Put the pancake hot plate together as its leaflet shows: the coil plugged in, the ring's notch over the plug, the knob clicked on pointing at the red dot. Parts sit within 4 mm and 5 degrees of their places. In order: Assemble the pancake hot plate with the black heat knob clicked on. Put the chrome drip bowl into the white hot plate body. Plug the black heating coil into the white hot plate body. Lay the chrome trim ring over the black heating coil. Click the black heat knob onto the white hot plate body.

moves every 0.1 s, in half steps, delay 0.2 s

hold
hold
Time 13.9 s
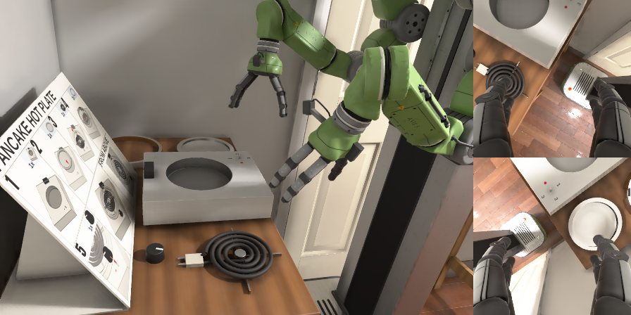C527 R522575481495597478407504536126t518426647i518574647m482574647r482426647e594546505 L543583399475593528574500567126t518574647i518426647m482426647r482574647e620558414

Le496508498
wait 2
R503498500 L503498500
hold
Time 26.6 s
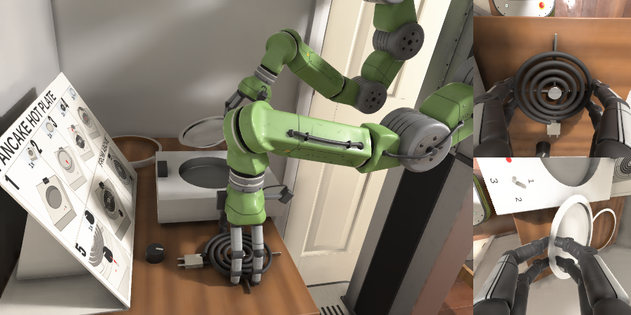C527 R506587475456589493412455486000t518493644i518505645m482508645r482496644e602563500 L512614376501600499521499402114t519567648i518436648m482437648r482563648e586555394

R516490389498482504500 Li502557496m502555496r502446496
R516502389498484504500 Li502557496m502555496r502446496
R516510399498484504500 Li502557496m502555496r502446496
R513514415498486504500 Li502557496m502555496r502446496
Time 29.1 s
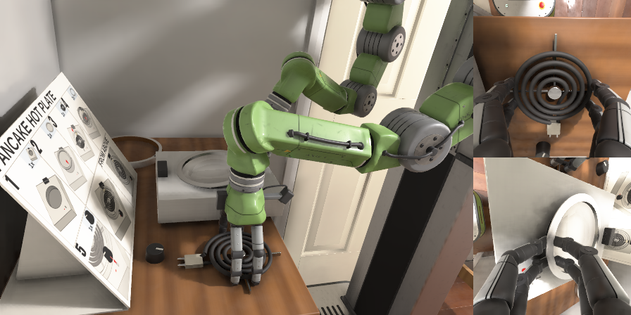C527 R512596437455586477418450472000t519491645i518505646m482509646r482494646e595566499 L512614376501600499521499402114t519567648i518436648m482437648r482563648e586555394

R506494501t500498499i500502499m500501499r500499499 Li502557496m502555496r502446496
R506494501t500494500i500507500m500505500r500493500 Li502557496m502555496r502446496
R504494502t500487501i500516501m500513501r500484501 Li502557496m502555496r502446496
R504494502t500485502i500518501m500515501r500478501 Li502557496m502555496r502446496
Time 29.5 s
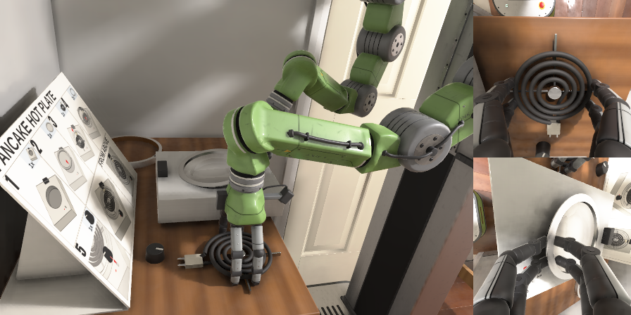C527 R512595437455586477418450472003t519489645i518508645m482511645r482492645e595566499 L512614376501600499521499402114t519567648i518436648m482437648r482563648e586555394

Rt500488501r500486501 Li502557496m502555496r502446496
Rr500494500 Li502557496m502555496r502446496
Rt500499500i500502500m500502500 Li502557496m502555496r502446496
Li502557496m502555496r502446496
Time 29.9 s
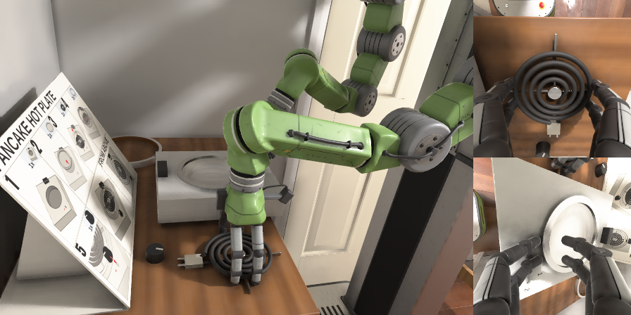C527 R513594437455586477418450472035t518473646i518525646m482525646r482474646e596566499 L512614376501600499521499402114t519567648i518436648m482437648r482563648e586555394

R501498502r500498501 Li502557496m502555496r502446496
R498488504t500499501 L503492500i502557496m502555496r503446496
R493476508r500498501 L503480500i502557496m503555496r503446496
R481466517503500500500t500501500 L501456502i503557496m503555496r503446496
R466464531504502499500t500504500i500497500m500497500r500503500e477488483 L501434504i503557496m503555496r503446496
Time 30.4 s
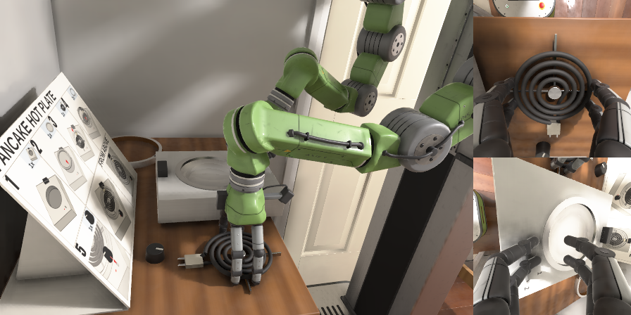C527 R513593437455587477418450472038t518472647i518527646m482527647r482473647e595566499 L512614376501600499521499402114t519567648i518436648m482437648r482563648e586555394

R451468548503504498500t500506500i500495500m500495500r500506500e471484482 L499416511i503557496m503555496r503446496e494482499
R437476559505504496500t500504499i500495499m500495499r500506499 L495408524i503557496m503555496r503446496
R429488565506504498500t500514495i500480493m500480493r500521493 L488418544i503557496m503555496r503446496
R427494569506506498500t500504499i500496499m500496499r500505499 L484432565i503557496m503555496r503446496
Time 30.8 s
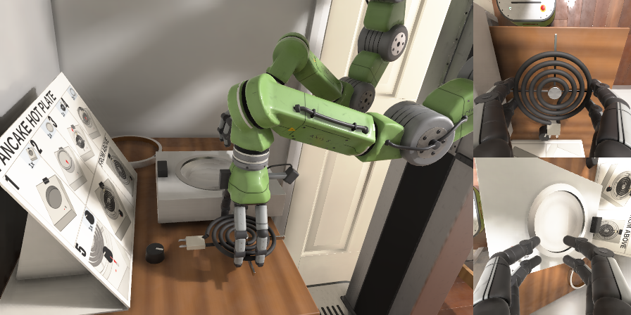C527 R505586444456587479417451472033t519475647i518525646m482525647r482475647e591563496 L512601377500600499521499402114t519567648i518436648m482437648r482563648e586552394

R425500570507506500500t500511497i500486496m500486496r500515495 L480452586i503557496m503555496r503446496
R427502569507504500500t500494503i500509504m500509504r500491504 L477472598i503557496m503555496r503446496
R428506567506504498500r500491503 L476486604i503557496m503555496r503446496
R427508569506506498500t500492502r500489503e467496500 L476496607i503557496m503555496r503446496e472484536
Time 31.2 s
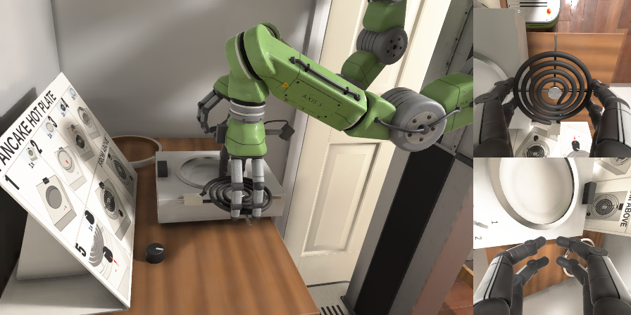C527 R488585458457589484415454472013t518484644i518513644m482514644r482487644e581562493 L508587390500600499521499402114t519567648i518436648m482437648r482563648e582546398

R427512566507506500500 L476506607i503557496m503555496r503447496
R429516562509506498500 L478512603i503557496m503555496r503447496
R440522553507504500500 L481520590i503557496m503555496r503447496
R454526542506504501500 L484522575i503557496m503555496r503447496
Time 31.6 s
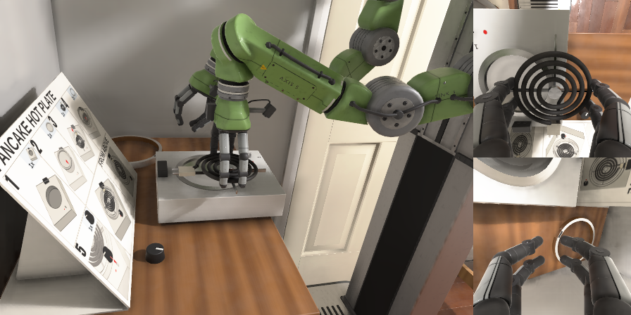C527 R472587473458590490414457474026t519478646i518521647m482521647r482479647e568559493 L502586413501600499521499402114t519567648i518436648m482437648r482563648e576544406

R472524529 L490520553i503557496m503555496r503447496
R487518513503502500500 L496514531i503557496m503555496r503447496
R495510504 L500506513i503557496m503555496r503447496
Li503557496m503555496r503447496
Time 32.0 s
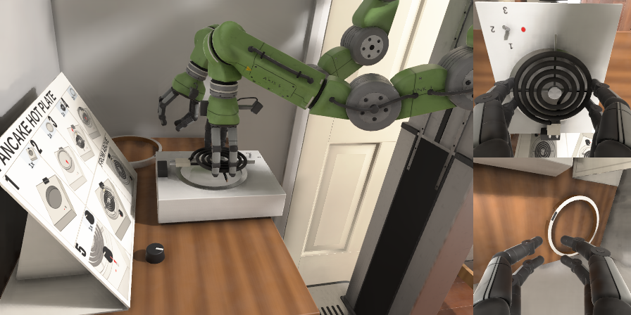C527 R460593483459591494412459474027t518478646i518521647m482522647r482478647e560557494 L498591430501600499521498402114t519567648i518436648m482437648r482563648e571545413

L502496499i503557496m503555496r503447496
Lt498461501i503557496m503555496r503447496
Li503557496m503555496r503447496
Li503557496m503555496r503447496
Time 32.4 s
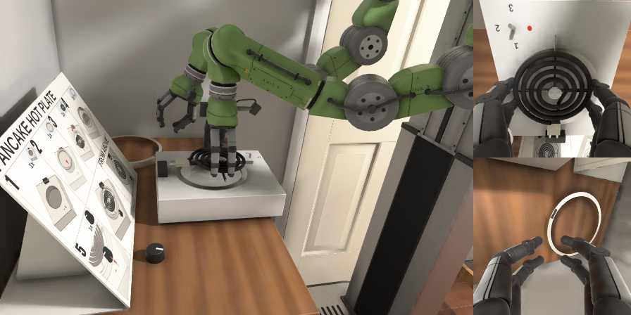C527 R459594484459591495412459474027t518478646i518521647m482522647r482478647e559557494 L497593432501600499521499402114t519567648i518436648m482437648r482563648e571545414

Li503557496m503555496r503447496
Li503557496m503555496r503447496
Li503558496m503555496r503447496
R503496498 L505496496i503558496m503555496r503447496
Li503558496m503555497r503447497
R503498498 Li503558496m503555497r503447497
Li503558496m503555496r503447496
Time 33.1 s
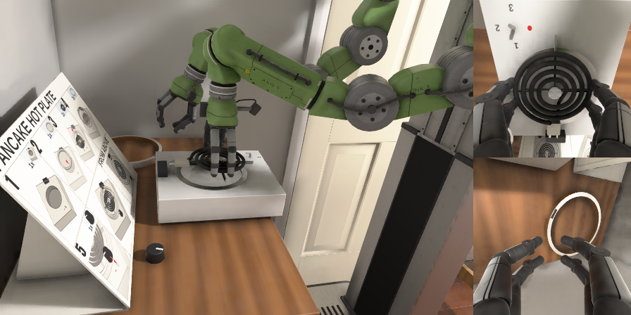C527 R459594484459591495412459474027t518478646i518521647m482522647r482478647e559557494 L498593432501600499521499402114t519567648i518436648m482437648r482563648e571545414

Li503558496m503555496r503447496
R499502498501500494500 L502500499499500498500i503558496m503555497r503447497
R493510498503500488500 L503502498500500497500i503558496m503555497r503447497
R482526496503500475500 L502506496500500497500i503558496m503555497r503447497
R471544495504500462500 L502512493i503558496m503555497r503447497
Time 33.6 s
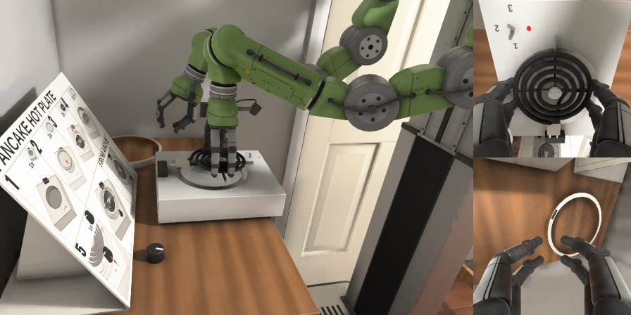C527 R459595484461592495412461474027t518478646i518521647m482522647r482478647e558557494 L498593432501600499521499402114t519567648i518436648m482437648r482563648e571545414

R468552494504500456500 L498512494499498498500i503558496m503555497r503447497
R474554495504500459500 L495508496i503558496m503555497r503447497
R488546497503500470500 L492504496500500500500i503558496m503555497r503447497
R499534498502500486500 L491500494i503558496m503555497r503447497
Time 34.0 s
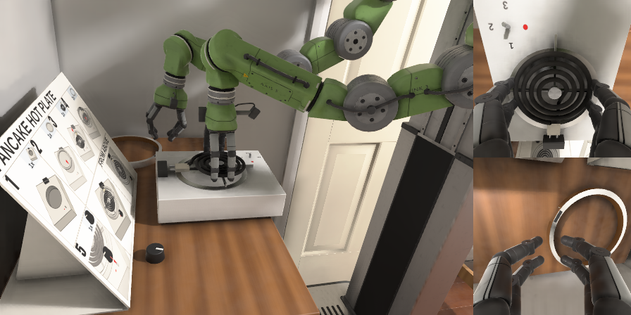C527 R454604483486599498405486473027t519478646i518521647m482522647r482478647e540546492 L497595431503600499522498402114t519567648i518436648m482437648r482563648e570545414

R504524499500500497500t500504500i500495500m500494500r500505500 L491498494i503558496m503555497r503447497
R504514499 L488498494i503558496m503555497r503447497
R502508499t500504500i500494500m500494500r500505500 L488498494i503558496m503555497r503447497
R502504499500500500500t500504500i500494500m500494500r500505500 L488498494i503558496m503555497r503447497
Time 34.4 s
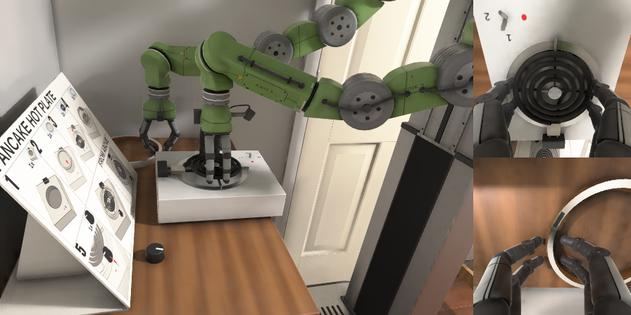C527 R452613482500600500404500473026t518479646i518521647m482521647r482479647e528536491 L495596430503600499522498402114t519567648i518436648m482437648r482563648e568544414

Rt500504500i500494500m500494500r500505500 L489498496i503558496m503555497r503447497
Rt500504500i500494500m500494500r500505500 Li503558496m503555497r503447497
R502500499t500504500i500494500m500494500r500505500 Li503558496m503555497r503447497
Rt500504500i500494500m500499500r500501500 Li503558496m503555497r503447497
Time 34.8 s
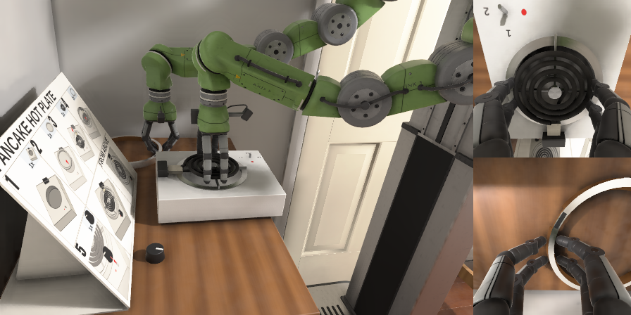C527 R452614483500600500404500473013t519485646i518513647m482514647r482485647e528536491 L494596430503600499522499402114t519567648i518436648m482437648r482563648e566544414

Rt500505498i500491496m500491496r500509496 Li503558496m503555497r503447497
Rt500517491i500474485m500473485r500527486 L498498497i503558496m503555497r503447497
Rt500528483i500461471m500460472r500540473 Li503558496m503555497r503447497
Rt500530481i500458467m500457468r500543469 Li503558496m503555497r503447497
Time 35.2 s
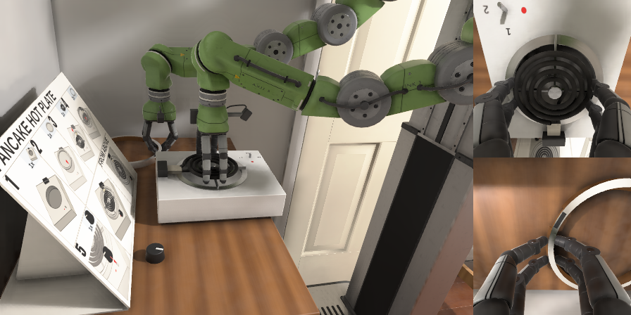C527 R452614483500600500404500473006t519487647i518510647m482511647r482488647e528536491 L493596430503600499522499402114t519567648i518436648m482437648r482563648e566544414

Li503558496m503555497r503447497
Rr500541470 Li503558496m503555497r503447497
Li503558496m503555497r503447497
Li503558496m503555497r503447497
Li503558496m503555497r503447497
R499500498 Li503558496m503555497r503447497
Li503558496m503555497r503447497
R502500499 Li503558496m503555497r503447497
Li503558496m503555497r503447497
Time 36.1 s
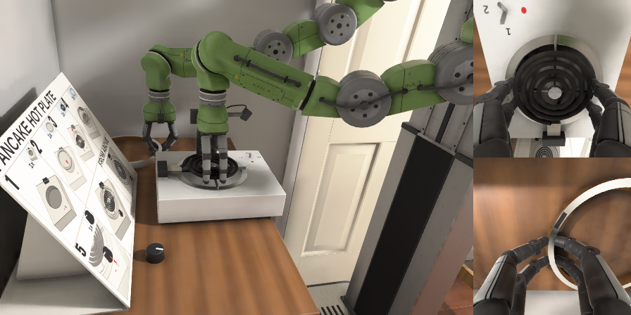C527 R452614483500600500404500473003t519489645i518509646m482509646r482489646e527536490 L493596430503600499522499402114t519567648i518436648m482437648r482563648e566544414

Li503558496m503555497r503447497
R504498499 L498500497t498471503i503545500m503542500r503460500
R506486498 Lt499490502i501515502m501514502r501486502
R509468498 L500498497t500501500i500499500m500499500r500501500
R520446497 Lt500501500i500499500
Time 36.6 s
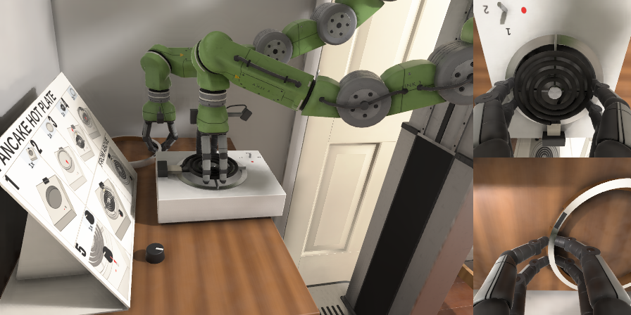C527 R452614483500600500404500473003t519489645i518509646m482509646r482489646e527536490 L493596430503600499522499402115t519567648i518436648m482437648r482563648e566544414

R534430494 Lt500501500i500499501m500499501r500501501
R546418495500494500500 L503490498t500501500i500499501m500499501r500501501
R553414497500486500500 L505482494500500503500t500505500i500496501m500495501r500505501
R550426502502472499500 L503470485497500510500i500495499m500494499r500506499
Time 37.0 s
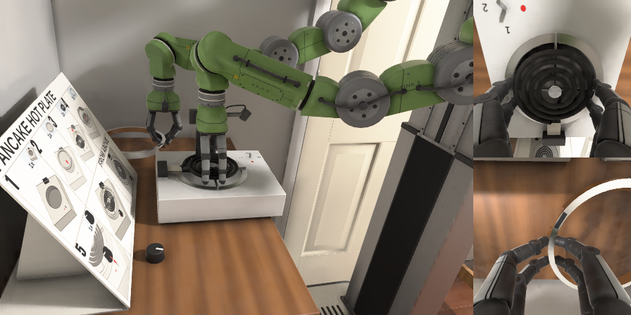C527 R456604482500600500404500473003t519489645i518509646m482509646r482489646e534540491 L493596430503600499522498402121t519570647i518433647m482434648r482566648e566544414

R542440508500456497500 L499462473495500516500i500495499m500495499r500505499
R527456512500440497500 L494464459492502526500i500497499r500503499
R512470516500430497500 L490470447491504534500t500496500i500501500m500500499r500500499
R501480512502426499500 L487480437490506536500t500491500i500509500m500507499r500493499
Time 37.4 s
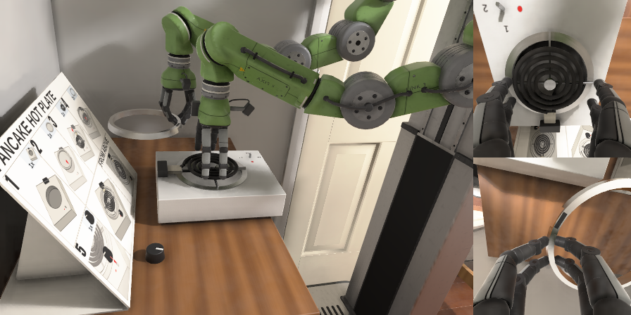C527 R466588483499600500411499454003t519489645i518509646m482509646r482489646e542541492 L492590427496600497522498402126t519575647i518427647m482428648r482571648e569544413

R494484505500426500500 L484488429488508534500t500488499i500512500m500510499r500490499
R489488496500426500500 L480494417487510530500t500490499i500510499m500511499r500490499
R486490488500426500500 L475496408490510523500t500492499i500510499m500511499r500490499
R483492478500426500500 L471496399491510512500t500494500i500511500m500512500r500489500
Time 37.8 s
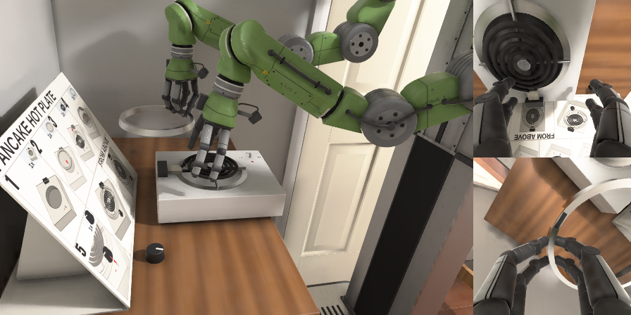C527 R467584486500600500449500414003t519489645i518509646m482509646r482489646e542537493 L488586413471595491518496402115t519566647i518435647m482434647r482565647e579551408

R480494470500426500500 L470498392494512505500t500495500i500512500m500513500r500488500
R480496460498426501500 L469500390494512502500t500494500i500512500m500513500r500488500
R482498453498426501500e481468479 L470504395493512500500t500493500i500512500m500513500r500488500e483496478
R484498447498426501500 L475512408494512499500t500492500i500512500m500512500r500488500
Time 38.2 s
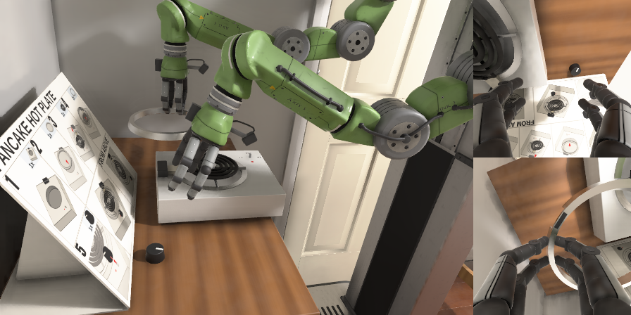C527 R462582481501600500503500400003t519489645i518509646m482509646r482489646e538532491 L482585391460591488510491401093t519556647i518448647m482449646r482552647e580553401

R485496438500426503500 L480518425496510498500t500491500i500512500m500510500r500488500
R491496432500426503500 L488520451496506498500t500491500i500505500m500505500r500495500
R497496427498428501500 L495516474497504500500t500491500i500505500m500504500r500495500
R502498420498426501500 L500508487t500490500
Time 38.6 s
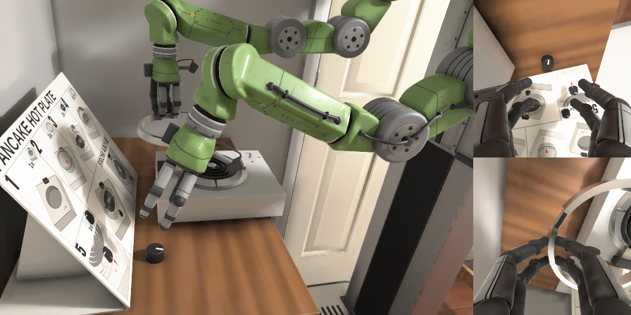C527 R458582469500600500557500418003t519489645i518509646m482509646r482489646e534526485 L475588371460591488501487401069t519547646i518462647m482463646r482538647e574551393

R508498418498426501500t500528483i500458467m500458468 Lt500496500i500508499m500507499r500492499
R517500414498426501500 L503500500498500501500t500486497i500524494m500523494r500476494
R523502412500426500500 Lt500497500i500499500m500499500r500501500
R530506411500428500500 Li500493501r500507501
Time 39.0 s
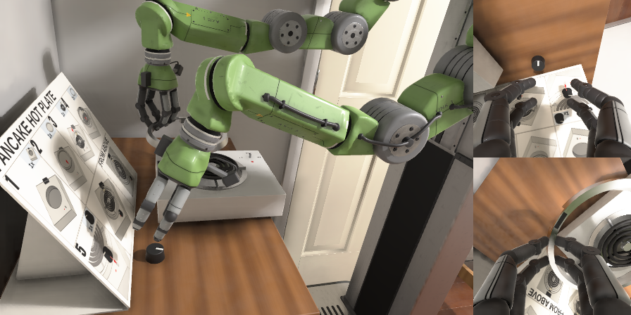C527 R458583452500600500592500461003t519489645i518509646m482509646r482489646e531522477 L474590367460591488499486401053t519536647i518467647m482468646r482533647e573551392

R539508412497428500500
R548512415497426500500e517510459
R552514420498428501500e521510461
R552516430500434500500
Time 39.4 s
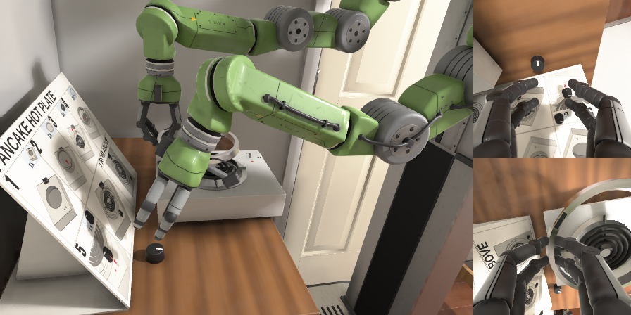C527 R464584432500600500599500517003t519489645i518509646m482509646r482489646e533520467 L474591367460591487499486401048t519532646i518469646m482469646r482531646e574551392

R549516442500444500500
R538514461499460498500
R524506479497474500500
R513502490500486500500
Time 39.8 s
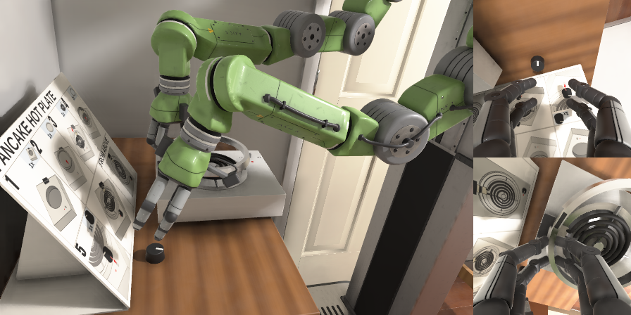C527 R475588416500600501578500563003t519489645i518509646m482509646r482489646e539522460 L474590367459591487499486401050t519533646i518467646m482467646r482533646e574551392

R506500498500496500500
hold
R504498505499500498500
R502498503
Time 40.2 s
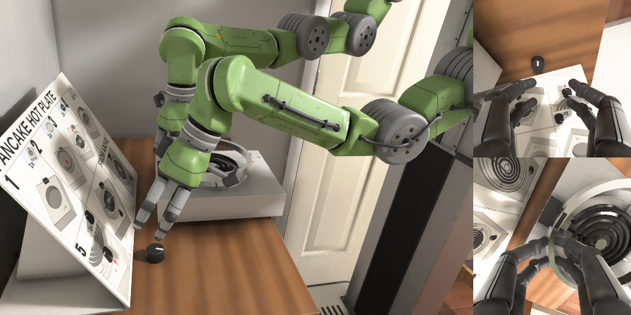C527 R478589412500600500569500572003t519489645i518509646m482509646r482489646e541522458 L474590367460591487499486401050t519533646i518467646m482467646r482533646e573551392

hold
hold
hold
hold
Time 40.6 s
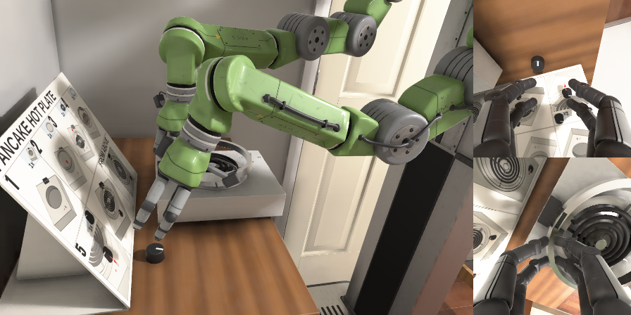C527 R478590413500600499569500572003t519489645i518509646m482509646r482489646e540522459 L474590367459591487499486401050t519533646i518467646m482467646r482533646e574551392

R504496505 L501498504
R505496506
R504498505 L501498504
L502498503
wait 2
